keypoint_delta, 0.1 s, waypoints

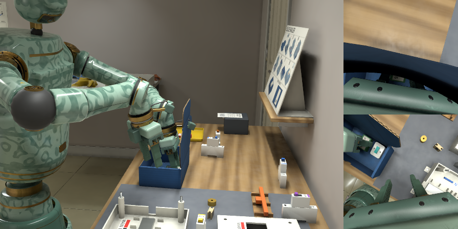R -53 402 1033, 21 97 16, 58 1 -82, 50. L 20 512 1238, 24 97 -5, -16 -1 -99, 39. Base. Camera 533, 0 25 97, 100 -1 0

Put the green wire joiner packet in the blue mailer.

R499501500502499501502499501 L499502500499499506499499497 B500500500
